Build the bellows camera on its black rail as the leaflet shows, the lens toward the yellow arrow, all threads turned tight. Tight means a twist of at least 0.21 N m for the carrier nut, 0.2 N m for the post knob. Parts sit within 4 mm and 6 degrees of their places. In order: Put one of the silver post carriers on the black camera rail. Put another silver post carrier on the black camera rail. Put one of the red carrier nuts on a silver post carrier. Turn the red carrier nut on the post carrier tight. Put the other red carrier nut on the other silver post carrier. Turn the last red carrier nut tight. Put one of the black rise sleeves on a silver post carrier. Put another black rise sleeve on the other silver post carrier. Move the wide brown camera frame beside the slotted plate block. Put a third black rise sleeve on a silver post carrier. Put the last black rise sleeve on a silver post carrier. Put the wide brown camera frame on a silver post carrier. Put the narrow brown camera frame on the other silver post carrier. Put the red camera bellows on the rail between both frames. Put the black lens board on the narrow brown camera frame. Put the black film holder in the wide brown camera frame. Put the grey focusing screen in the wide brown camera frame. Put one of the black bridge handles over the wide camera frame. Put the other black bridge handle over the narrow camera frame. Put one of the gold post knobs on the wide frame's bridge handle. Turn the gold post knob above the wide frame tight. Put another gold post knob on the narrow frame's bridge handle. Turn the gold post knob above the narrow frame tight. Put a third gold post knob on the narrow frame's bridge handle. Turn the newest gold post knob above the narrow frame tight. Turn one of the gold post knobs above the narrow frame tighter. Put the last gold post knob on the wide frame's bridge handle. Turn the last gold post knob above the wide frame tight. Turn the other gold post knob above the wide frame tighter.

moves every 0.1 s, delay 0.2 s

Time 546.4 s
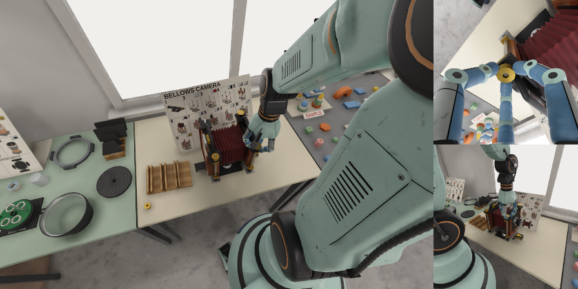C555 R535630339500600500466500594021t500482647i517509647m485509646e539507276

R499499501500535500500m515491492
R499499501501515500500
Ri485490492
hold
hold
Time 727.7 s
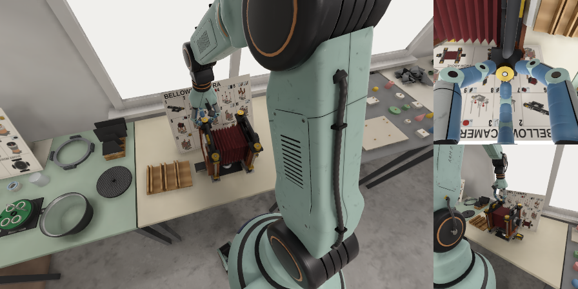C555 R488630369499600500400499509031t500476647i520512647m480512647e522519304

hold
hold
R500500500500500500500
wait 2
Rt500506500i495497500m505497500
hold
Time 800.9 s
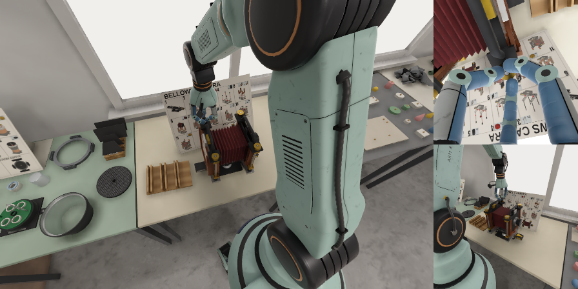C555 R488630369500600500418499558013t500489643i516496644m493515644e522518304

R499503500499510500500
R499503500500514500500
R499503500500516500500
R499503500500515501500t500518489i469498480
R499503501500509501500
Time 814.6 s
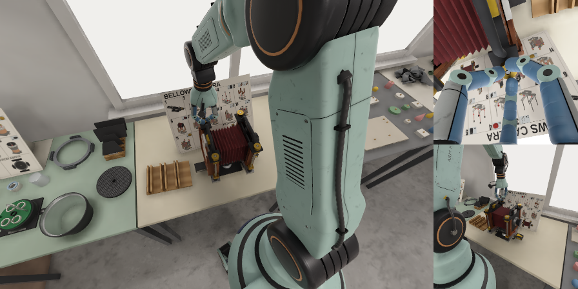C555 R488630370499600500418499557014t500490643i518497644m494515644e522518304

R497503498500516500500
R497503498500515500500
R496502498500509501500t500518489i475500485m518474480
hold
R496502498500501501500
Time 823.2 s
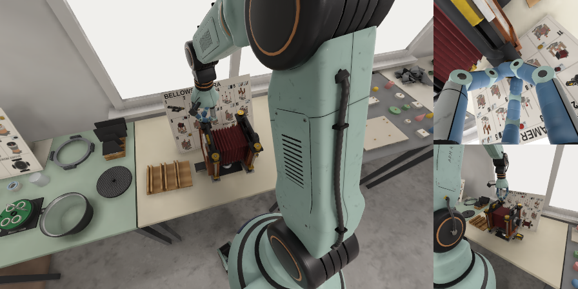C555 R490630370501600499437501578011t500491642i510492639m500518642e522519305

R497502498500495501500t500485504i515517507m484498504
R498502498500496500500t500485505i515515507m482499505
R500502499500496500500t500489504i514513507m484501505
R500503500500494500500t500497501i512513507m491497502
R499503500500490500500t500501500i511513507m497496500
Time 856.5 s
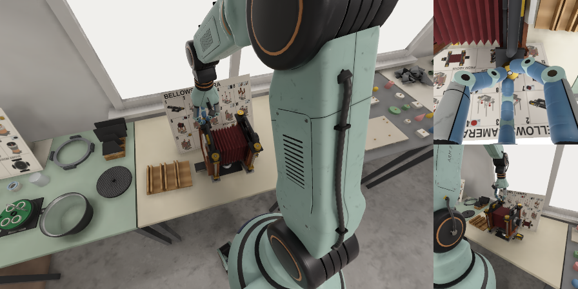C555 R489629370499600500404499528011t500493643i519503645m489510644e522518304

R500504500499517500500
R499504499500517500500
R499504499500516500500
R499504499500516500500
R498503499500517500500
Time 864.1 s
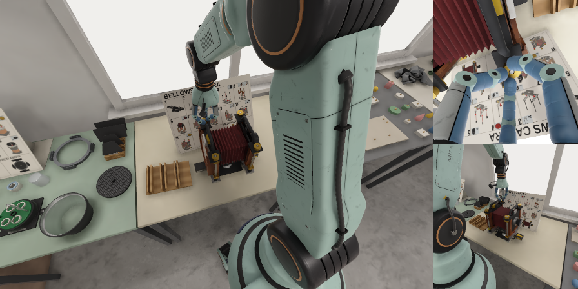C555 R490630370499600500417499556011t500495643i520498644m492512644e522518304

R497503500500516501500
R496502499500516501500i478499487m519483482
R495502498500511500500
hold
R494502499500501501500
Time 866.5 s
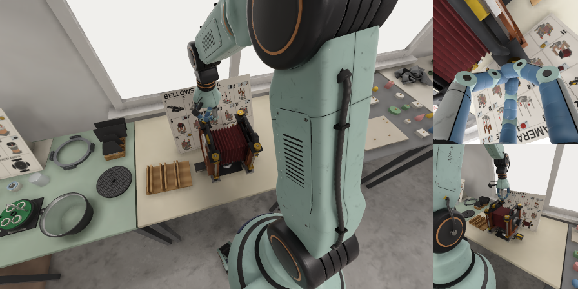C555 R491630370500600500436501577000t500497640i511496638m501509638e522518304

R499502500500496500500t500490502i514512508m484508507
R501503501500495500500t500498501i511512507m493500502
R500503500500491500500i510512507m498498500
R499504500500484500500t500500501i510513507m500497500
R498505501500472499500i510512507m501498500
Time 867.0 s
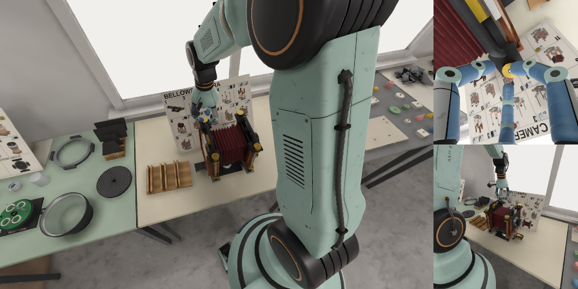C555 R490629370499600500429499571031t500475646i517506643m479516647e522518304

R499505501500461499500t500501500m501498500
R499505500500457499500t500501500i511511507
R500506499501457499500i513509507
R500507499501456499500i514508506m501499500
R501507499500462499500i515508506
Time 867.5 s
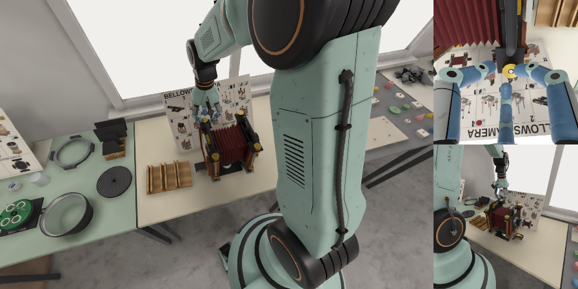C555 R489629370499600500401499515030t500476646i515514645m479513647e523518304

R500504500500479499500i505498501
R500499500501493499500t500501500i495492497
Ri492492496
Ri493491496
Rt500505500i492491497m505497499
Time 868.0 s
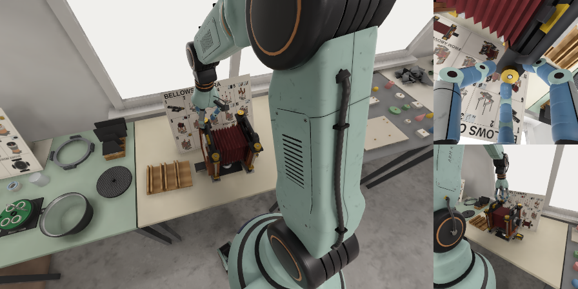C555 R490630370499600500404499471037t500477646i526519650m480512647e522518304

Ri496493499m505497500
R500501500t500505500i501498500m502498500
Rt500505500m500500499
R501501500t500505500m500500499
Rt500505500
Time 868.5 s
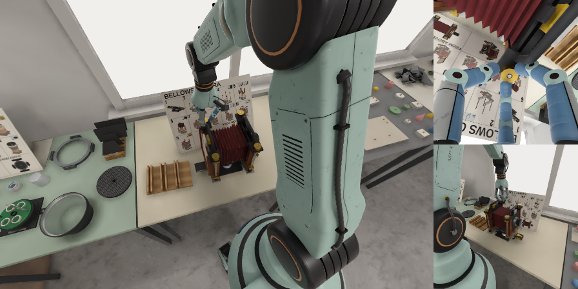C555 R490630370500600500404500471025t500482646i518513647m482511647e522518304

Rt500505500
Rt500505500
Rt500506497i492493496m509495496
Rt500515491i480485488m522487488
Rt500523483i470479477m532482477
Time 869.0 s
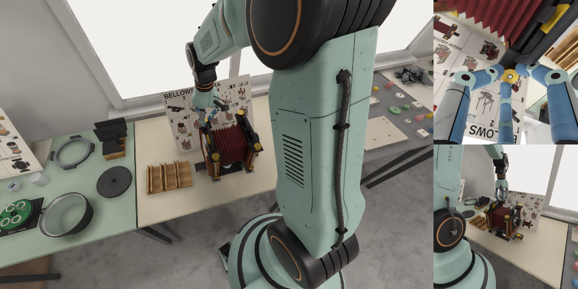C555 R490630370500600500404500471021t500489647i518514647m481511647e522518304

Rt500524483i469479476m532483476
R501503499499502500500t500516488i473484481m528487480
R501503499499508500500t500517488i472484480m529487479
R501503499500514500500t500518487i472483479m530486478
R501503499500516500500i471484479
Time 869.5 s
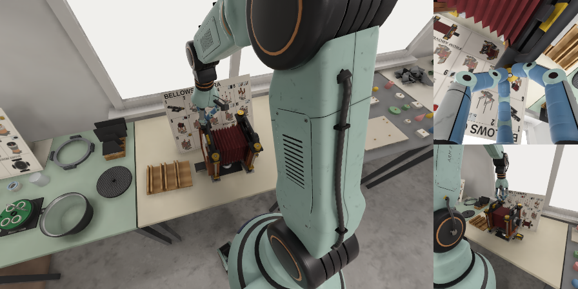C555 R489630370499600500403499476010t500495643i515508645m485506645e523518304

R500503499500516500500
R500503499500516499500
R500504499499516499500
R500504499499516500500
R500504499500517500500
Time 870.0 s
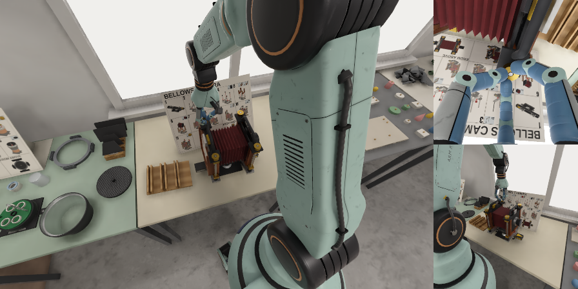C555 R490630370500600500400500505011t500495643i518505645m487509644e522518304

R500504499500517500500
R500504500500516500500
R500504500500516500500
R500503500499516500500
R499503500499516500500
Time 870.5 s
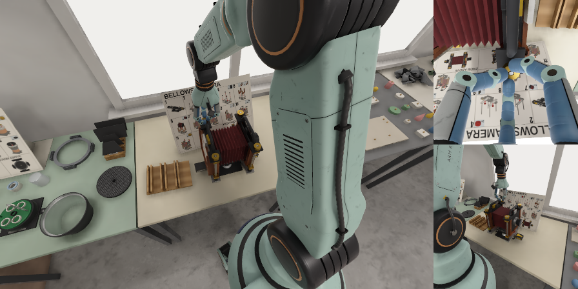C555 R490630370499600500405499532011t500495643i519502645m490512644e523518304

R499503500500517499500
R499503500500517500500
R498503500500516500500
R498503500500516500500m521479480
R498503500500516500500
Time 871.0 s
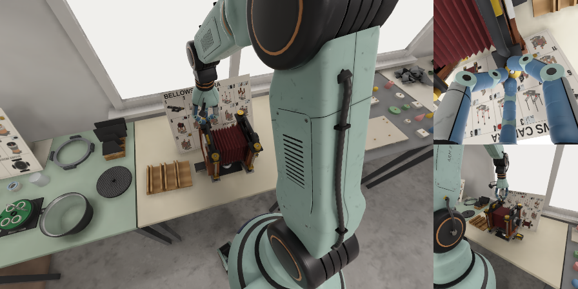C555 R490630370499600500419500559011t500495643i521498644m493513643e522518304

R497503500500516500500
R495502499500514501500t500516489i478499487m518484483
R495501498500508501500
hold
R494501499
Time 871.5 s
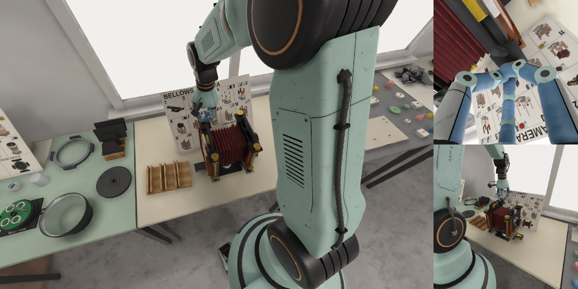C555 R490630370500600500437500578000t500497641i510494639m496509641e522518304

hold
R498500499500500500500
hold
hold
R497500499t500514490m516484484
R499500500500500500500
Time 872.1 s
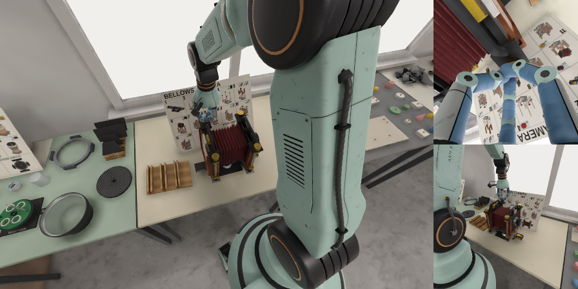C555 R491630370500600500438500578000t500498641i510495639m496509641e523518304

hold
Ri479499487
Ri480499487m515485485
R500500500t500513490
Ri481499487m514486485
Rt500512490
Ri482500488m513487486
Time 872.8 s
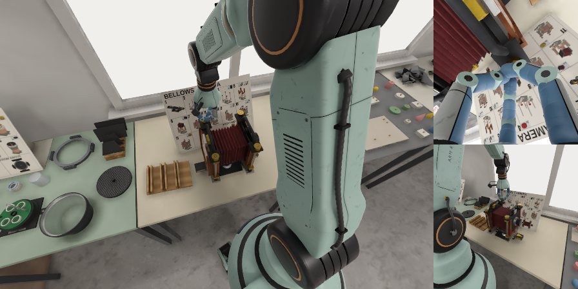C555 R492630370501600500438500579000t500499641i510496639m498509640e523518304

Rt500511491i484498489m514489487
R497500499500498500500t500507493i487499491m510490490
R493500499500496501500t500494501i498506501m498497500
R492500499500495501500t500480505i511514507m484505507
R494500500500495501500t500479505i516517509m480509509
R498501500500496500500t500484504i515514508m483509508
R500503500500496500500t500494502i513512508m488503505
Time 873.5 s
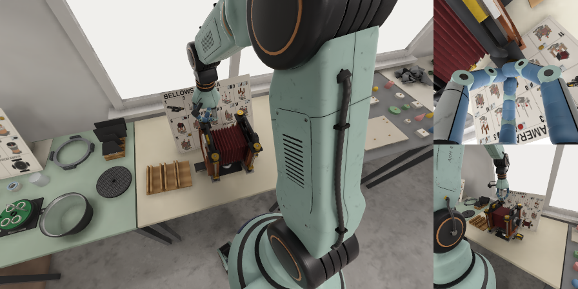C555 R490630370500600500433500575010t500486643i513501640m493509641e522518304

R500503500500493500500t500499501i511512507m496498501
R499504500500489500500t500501500i511513507
R498505500500479500500t500500501i511513507m501498499
R499505501500467499500i512513508
R499505501500459499500i513512508
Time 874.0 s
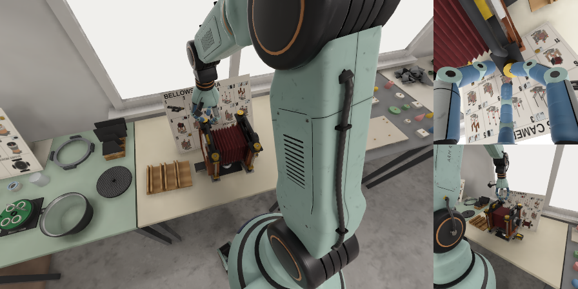C555 R490629370499600500425499566029t500476646i516508643m478514647e523518304

R499506500500457499500t500501500i514511508m501499500
R500506499501456499500i515509507
R500507499501457499500i516509507
R501507498500468499500i519506507
R501507498500485499500i520504507m500499500
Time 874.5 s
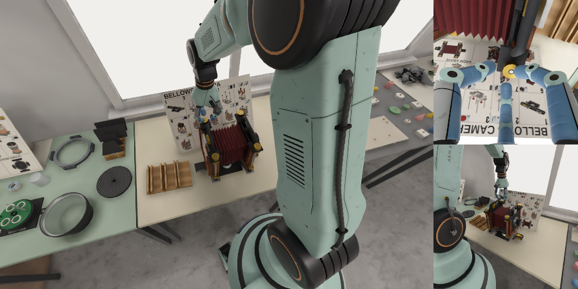C555 R490629370498600500400498500029t500476647i513515645m480513647e523518304

Ri523502507
Ri524502507
Ri526501506
R501501500t500499500i506497499m499501500
R501496500i497494497
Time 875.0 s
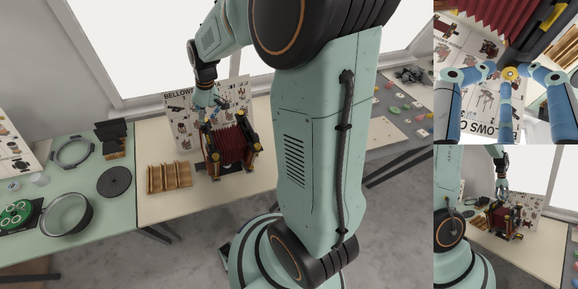C555 R490630370499600500404499471039t500476647i528520651m480512647e523518304

R500494500t500499500i492493496
R500493501i491491496
R501493501i491491496
R502493500i493492496
R498495499i495494498
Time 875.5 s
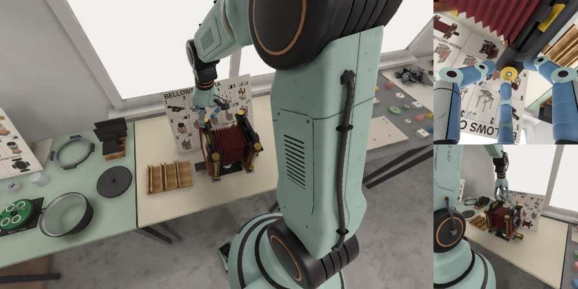C555 R490628370499600500404499471039t500475647i528517648m479512647e523518303

R493497499i498499500
R493499499i500502501
Ri501503501
hold
hold
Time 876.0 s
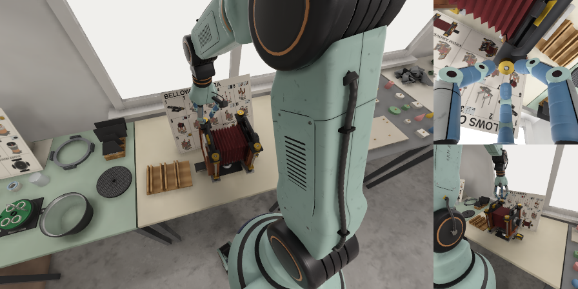C555 R488626369499600500404499471033t500475647i521511646m479512647e523517303

R500501500t500501499i499500500m502499499
R500502500t500505498i495498498m506496497
R500503500t500501500i500501500m501499500
R500504500t500504499i496498498m505497498
R500504500t500507497i491494496m509495496
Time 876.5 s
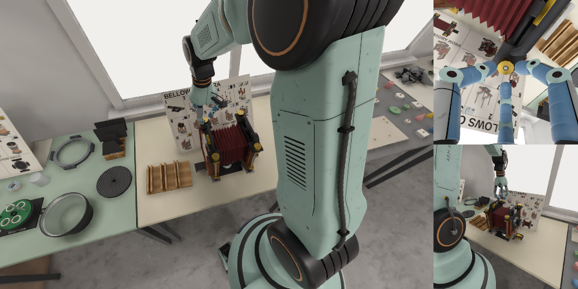C555 R488627369499600500404499471027t500478645i519511645m482510645e523517303

R500505500t500498501i501500501m498501501
R500506500
R500506500m493504503
R500505500
R500505500
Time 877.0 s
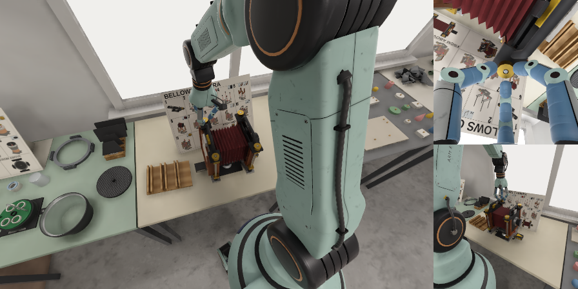C555 R488629369499600500404499471027t500477646i519511646m482510646e522518304

R500505500
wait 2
Rt500501500m501500500
Rt500505500i497498500m504498500
hold
Rt500505500i496498500m504497500
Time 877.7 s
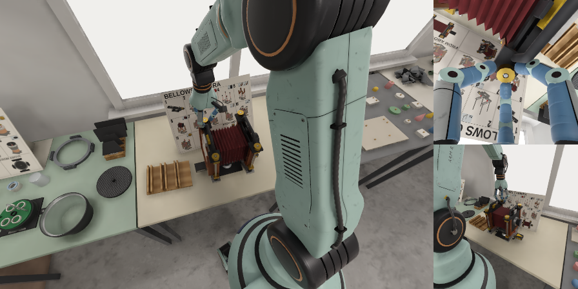C555 R488631369499600500404499471030t500477647i520511646m480512646e522519305

Rt500501500i496498500m504497500
Rt500501500i499500500m501499500
Rt500512494i487493493m513492492
Rt500521488i476486484m525486483
Rt500526484i470483477m531483476
Rm530484478
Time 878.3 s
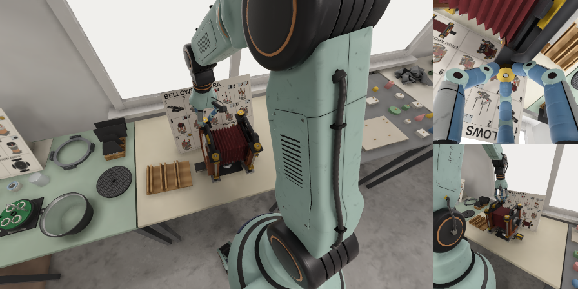C555 R488631369499600500404499471020t500482646i516509646m485508646e522519305

Rt500524486i471482478
R500499499500504500500
R500499499500509500500
R500499499500512500500
R500499499500513500500
R500499499500513500500
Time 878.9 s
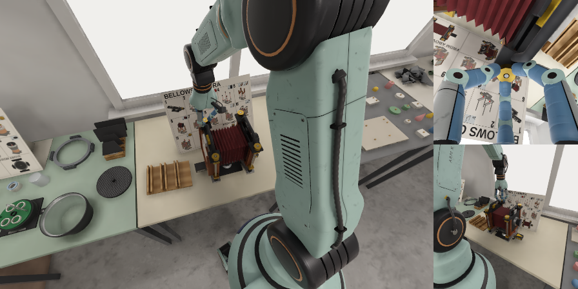C555 R488632369499600500403499477018t500483645i516508645m486507645e522519305

R500499498499513500500
R500499498499514500500i468486478m526483480
R500499498500514500500
R499499497500512500500i466488477m523481480
R499499497500508500500
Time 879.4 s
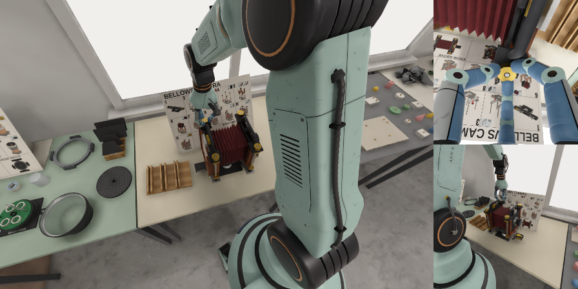C555 R488632370499600500400499501018t500483645i519505646m489510645e521519305

R499499498500506500500i465490477m523479480
R499499499500505500500
R499499500500504500500t501522488i470494482m523479481
R499499500500504500500t501524486i468493479m525477478
R499499500500507500500t501524486i467493479m525476478
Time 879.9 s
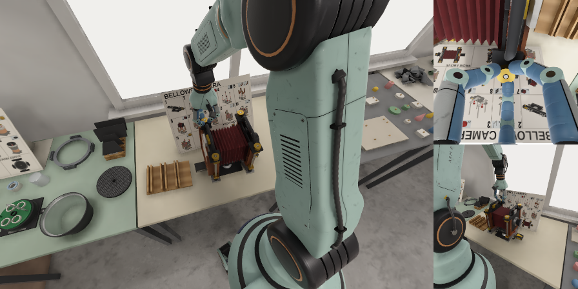C555 R488632369500600500401500516018t500484645i516504645m487512645e521519305

R500499500500511500500t501524486i467494479
R500499501500513501500t501524486m524475478
R499499501500513501500
R499499501500511500500t501523487i466497479m523472478
R499499501499508500500
